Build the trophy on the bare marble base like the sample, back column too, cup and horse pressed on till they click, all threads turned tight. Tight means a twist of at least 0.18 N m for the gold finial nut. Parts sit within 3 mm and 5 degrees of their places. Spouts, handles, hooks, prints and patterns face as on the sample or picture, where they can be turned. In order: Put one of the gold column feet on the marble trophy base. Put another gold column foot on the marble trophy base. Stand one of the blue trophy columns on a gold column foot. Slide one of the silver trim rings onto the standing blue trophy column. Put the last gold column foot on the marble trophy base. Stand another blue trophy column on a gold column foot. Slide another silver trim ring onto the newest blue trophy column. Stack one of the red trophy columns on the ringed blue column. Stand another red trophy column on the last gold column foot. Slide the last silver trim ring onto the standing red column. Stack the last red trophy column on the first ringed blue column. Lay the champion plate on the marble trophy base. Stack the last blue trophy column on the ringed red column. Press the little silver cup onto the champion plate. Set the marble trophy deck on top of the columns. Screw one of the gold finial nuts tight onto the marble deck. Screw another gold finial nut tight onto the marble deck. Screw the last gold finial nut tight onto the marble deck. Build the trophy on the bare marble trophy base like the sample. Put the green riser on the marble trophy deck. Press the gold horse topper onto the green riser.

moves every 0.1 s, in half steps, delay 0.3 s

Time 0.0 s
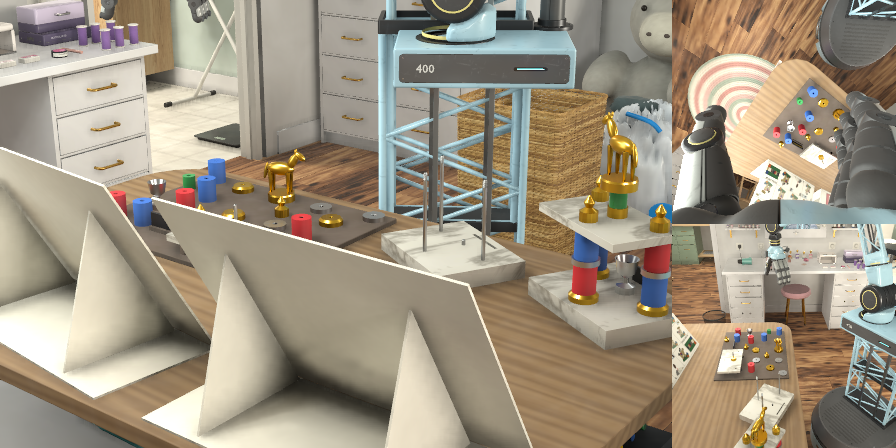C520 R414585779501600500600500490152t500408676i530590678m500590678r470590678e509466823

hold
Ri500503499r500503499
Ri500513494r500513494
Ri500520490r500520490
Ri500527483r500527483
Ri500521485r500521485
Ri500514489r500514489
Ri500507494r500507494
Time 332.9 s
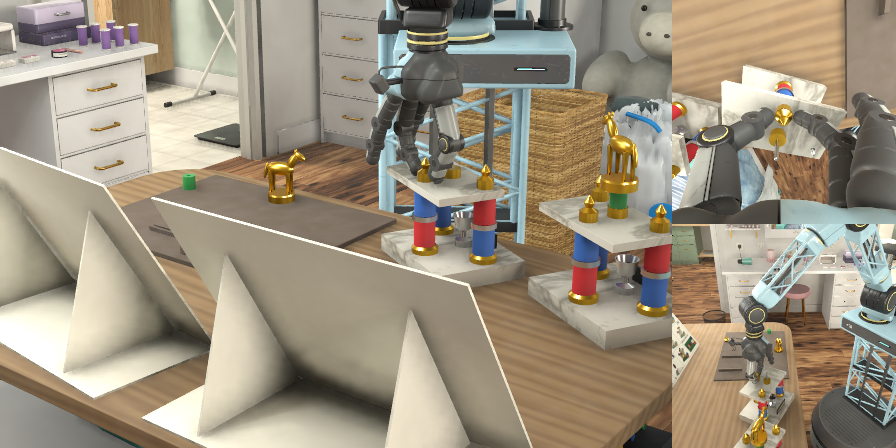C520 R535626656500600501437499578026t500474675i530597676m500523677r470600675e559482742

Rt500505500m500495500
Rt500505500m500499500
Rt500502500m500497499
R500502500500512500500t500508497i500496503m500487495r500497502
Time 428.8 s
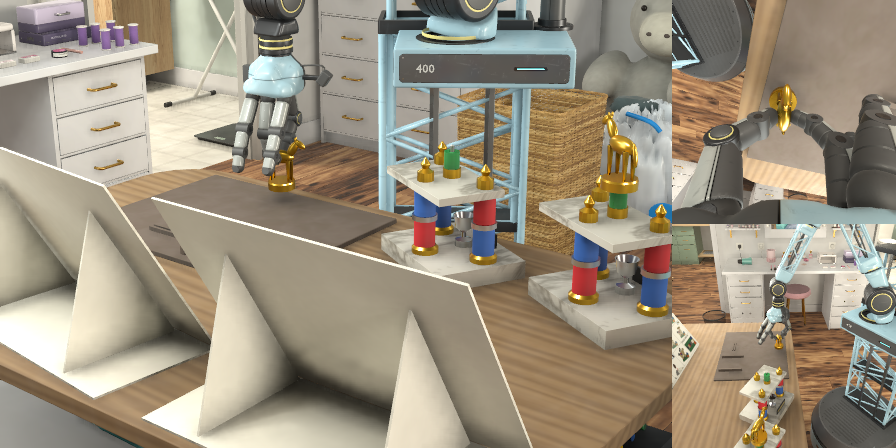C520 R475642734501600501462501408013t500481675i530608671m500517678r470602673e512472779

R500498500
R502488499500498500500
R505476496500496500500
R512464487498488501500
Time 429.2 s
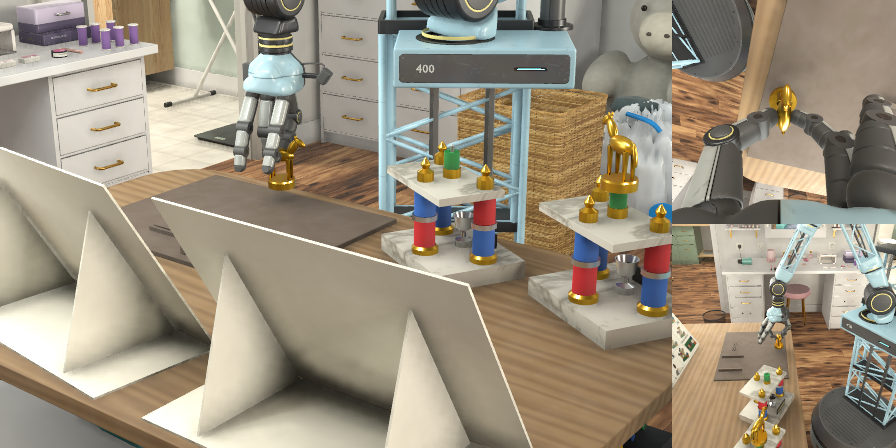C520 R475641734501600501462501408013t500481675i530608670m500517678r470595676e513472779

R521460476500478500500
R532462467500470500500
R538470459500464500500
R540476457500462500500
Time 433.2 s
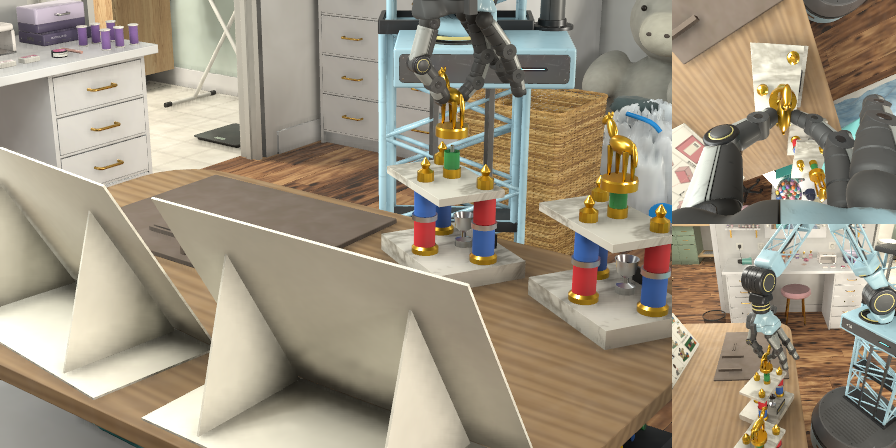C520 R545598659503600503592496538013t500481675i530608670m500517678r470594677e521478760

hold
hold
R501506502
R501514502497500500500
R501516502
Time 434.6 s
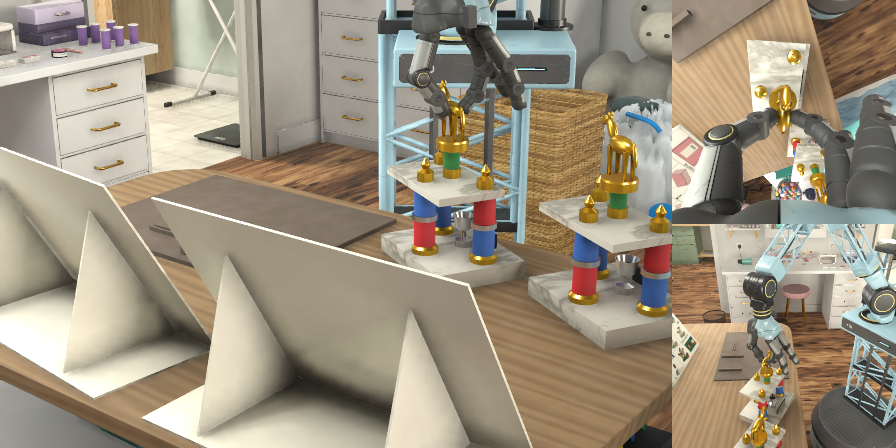C520 R545603659504600501592496538013t500481675i530608670m500517678r470594677e520479759

R500522500
R500530500
R500534500t500534482m500448466
hold
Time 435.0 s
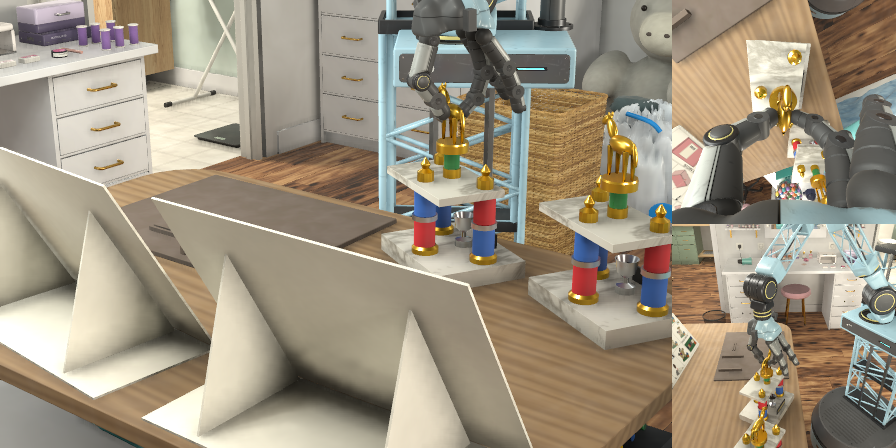C520 R545604659504600501592496538013t500482675i530608670m500517678r470594677e520479758

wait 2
R500522500
R500512500
R500504500
R500496500
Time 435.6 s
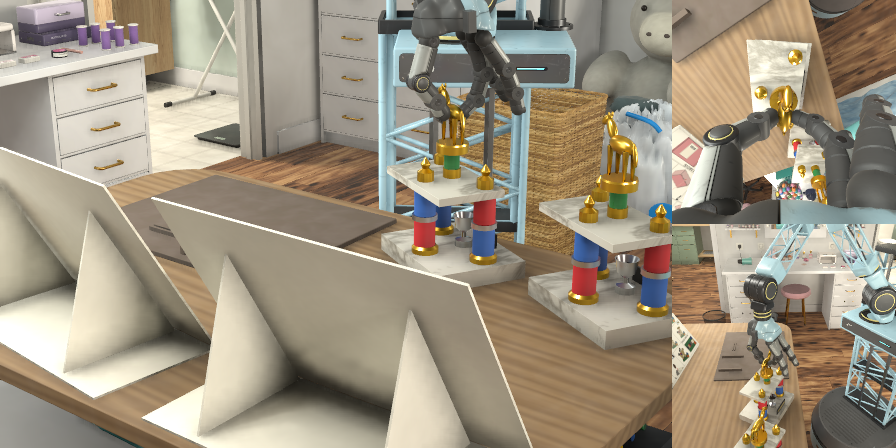C520 R545604659504600500592496538013t500482674i530608670m500518677r470594677e519479758

R500496500
R500496500
hold
hold
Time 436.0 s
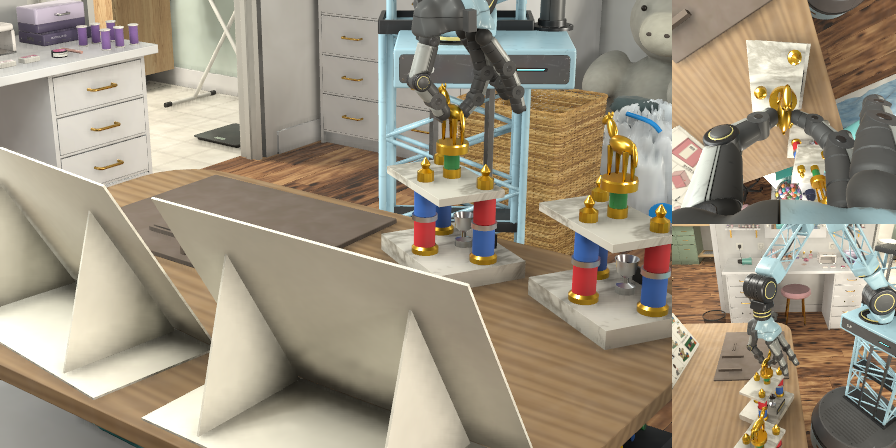C520 R545604659504600501592496538013t500481675i530608670m500517678r470594677e520479758

R500498500t500518492m500471486
R500500500t500501500m500499500
Rt500499500m500500501
Rm500500499
Rt500500499m500499499
Rt500499499m500500499
Rt500495500i500501499m500504500r500502499
R500498500t500493500i500508494m500506499r500515492
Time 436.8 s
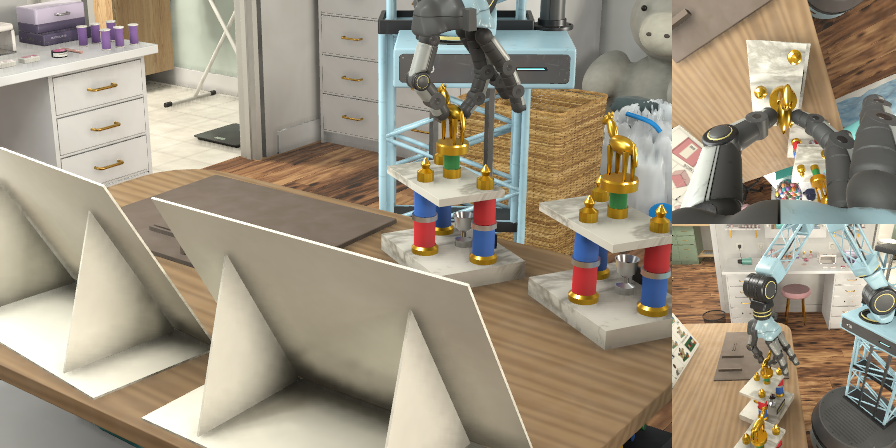C520 R545604659504600501592496538018t500479675i530608670m500520678r470594677e520479758

R500490500t500494501i500509493m500505500r500520489
R500476500t500498501i500511492m500502500r500522486
R500454500i500510492r500516489e503488519
R501434502r500511492e507484526
R501424507i500504496r500506495e511478533
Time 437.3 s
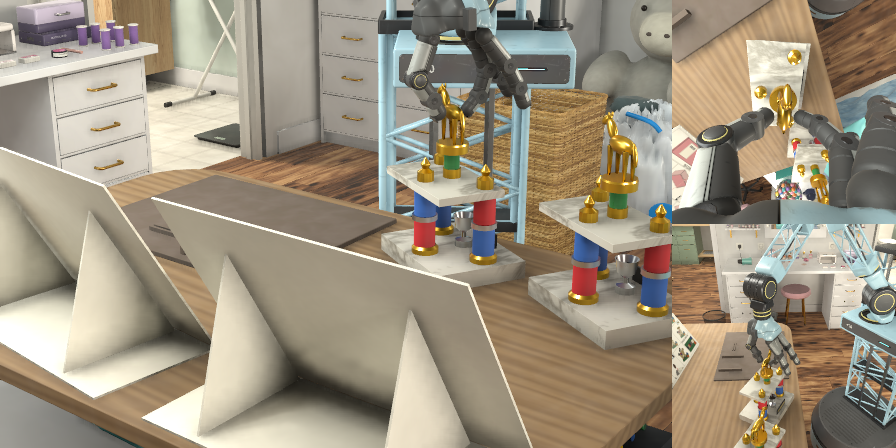C520 R545603659504600501592496538028t500473675i530614666m500525678r470606670e520479759

R503428519i500502498
R506446540i500502498r500502498
R507468563i500504496
R508480578
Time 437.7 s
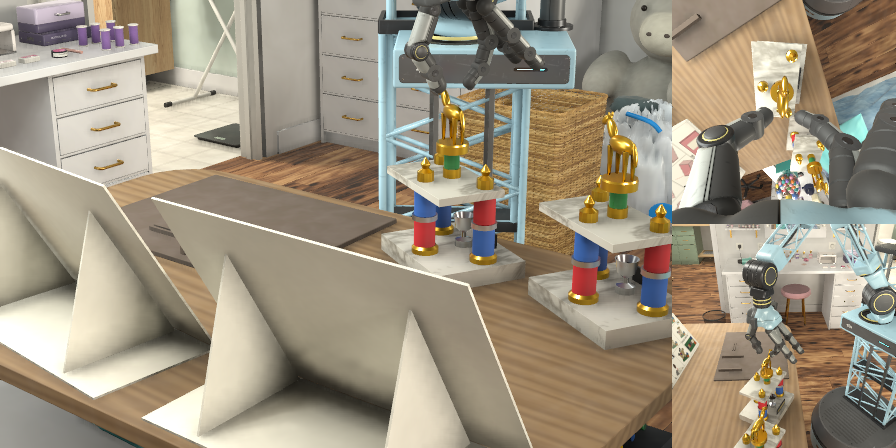C520 R545591660504600501592496538029t500473676i530623658m500525678r470623658e521475764

R509486583i500504496
R508490576i500503497
R507492566
R506494546
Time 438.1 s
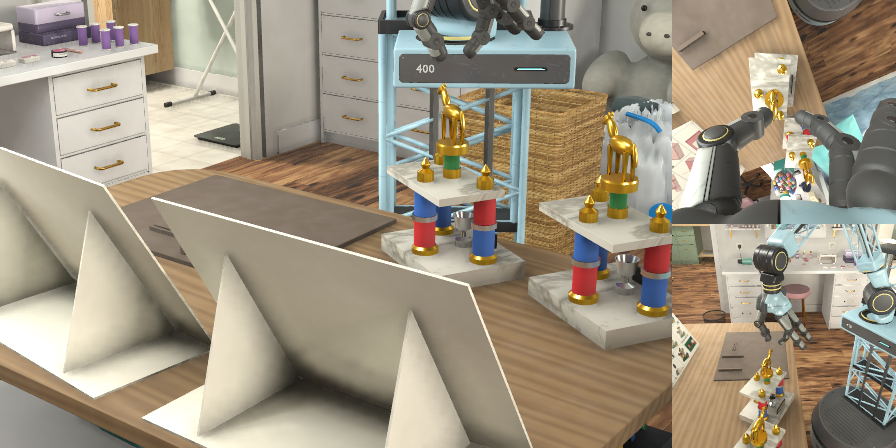C520 R546582671504600501592496538029t500473676i530622660m500525678r470623659e527468777

R504496529
R502500514i500503497
hold
hold
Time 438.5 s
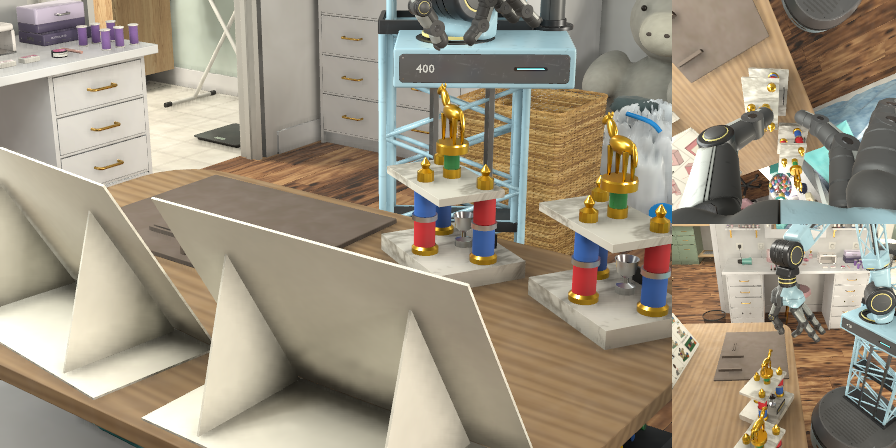C520 R548581684504600500592496538029t500473676i530621660m500525678r470623659e535462789

Ri500503497
hold
Ri500503497
Ri500503497
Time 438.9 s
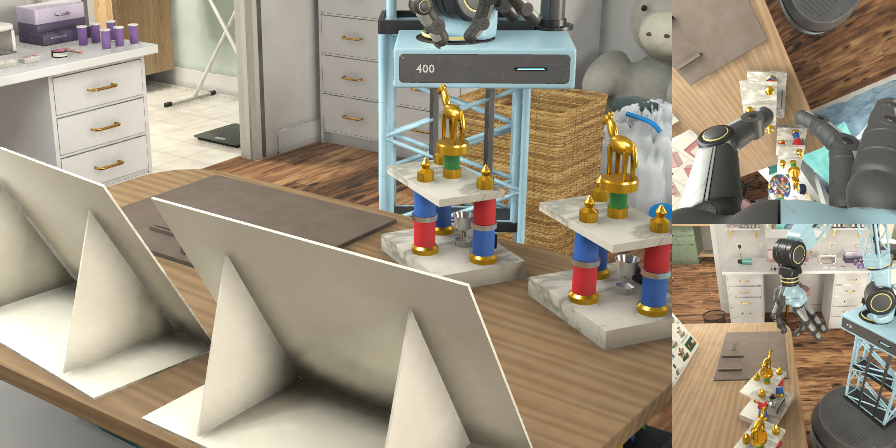C520 R548580687504600501592496538029t500473676i530620661m500525678r470623659e536461791

Ri500503497
Ri500503497
hold
Ri500505496
hold
Ri500506495
Ri500505496
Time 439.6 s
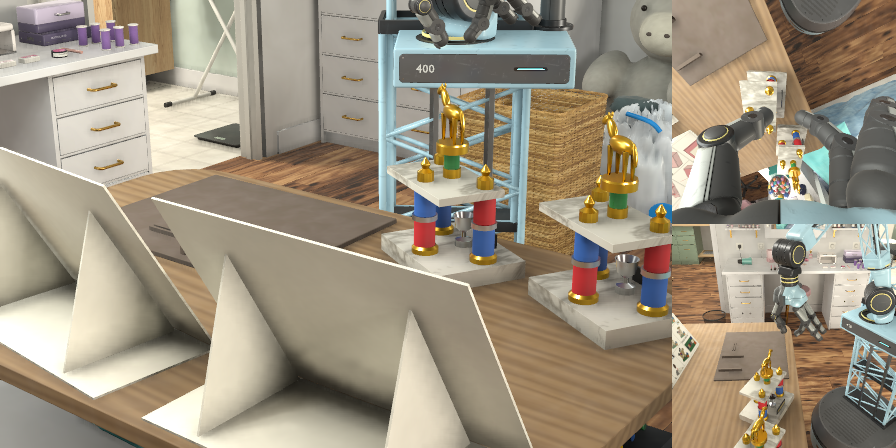C520 R548580687504600501592496538029t500473676i530616665m500525678r470623659e536461790

Ri500504496
hold
hold
hold
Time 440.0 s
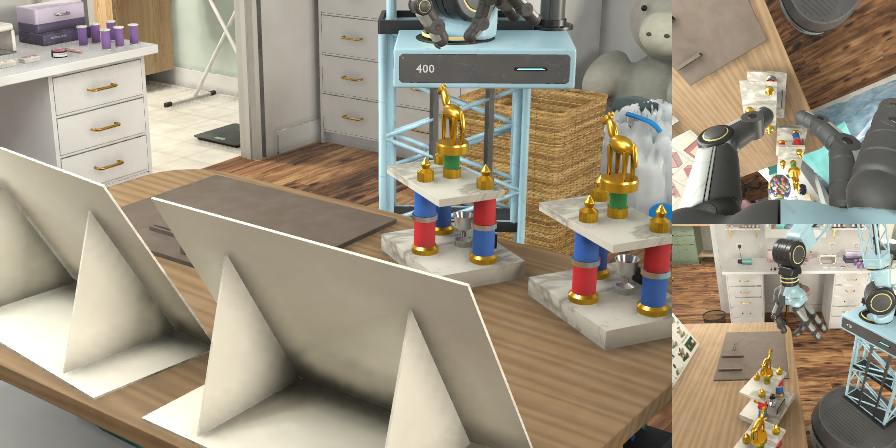C520 R548580687504600501592496538029t500473676i530622659m500525678r470623659e536461790

hold
hold
hold
hold
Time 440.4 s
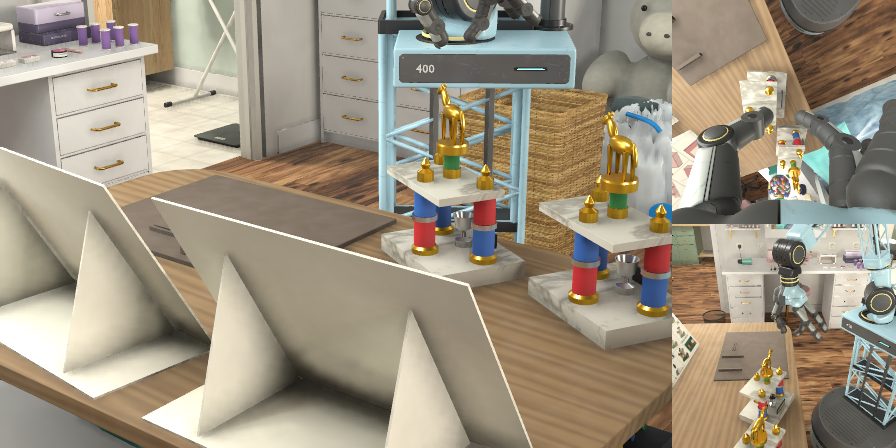C520 R548580687504600501592496538029t500473676i530624657m500525678r470623659e536461790

done
